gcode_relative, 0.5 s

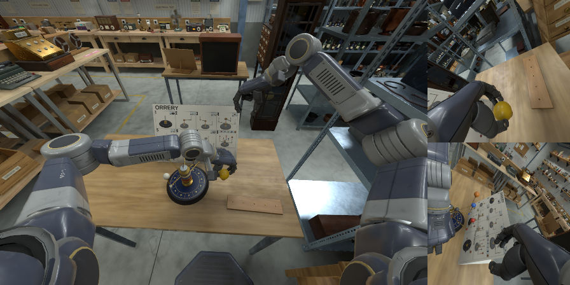R 583 -100 1172, 0 0 -100, 45 89 0, 38, tips 15 20 124, 24 73 125, 6 73 125, -10 40 66, -21 39 60. L 434 -27 967, 1 0 -100, -41 91 0, 37, tips 15 -20 124, 25 -71 125, 5 -72 125, -10 -40 60, -21 -39 54. Base. Camera 115 2 1483, 69 3 -73, 4 -100 0

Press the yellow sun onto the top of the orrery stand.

T1 G91 G1 X-0.2 Y0.4 Z0.2 A0.0 B0.0 C0.0 S37.7
T2 G91 G1 X-13.9 Y91.7 Z75.0 A-0.1 B0.0 C-13.0 S21.7
T2 M100 (ring) 0.2 -1.4 -2.8
T2 M100 (little) -1.4 -2.1 -2.6
